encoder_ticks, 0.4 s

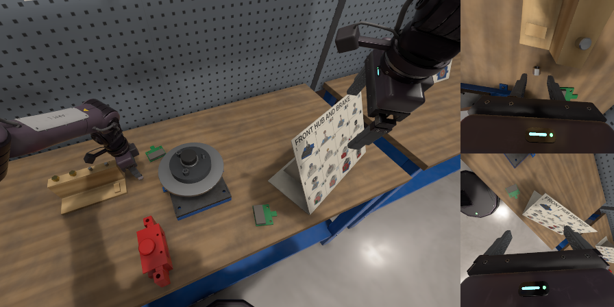R joints 154 52 -122 121 -82 27 -107, 443 -234 454, 29 0 -96, 94 -19 28, 110. L joints 86 35 -125 53 -53 21 56, 597 354 61, 4 -6 -100, 87 50 0, 42. Torso joints 864. Base. Head 0 50. Camera 133 0 720, 64 0 -77, 0 -100 0
3802,2641,656,3419,1112,2352,833,110,3024,2445,625,2646,1450,2287,2684,42,864,0,0,2048,2048,2621

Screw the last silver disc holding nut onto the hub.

3803,2641,656,3420,1112,2352,833,110,2961,2409,630,2576,1483,2294,2688,42,864,0,0,2048,2048,2621
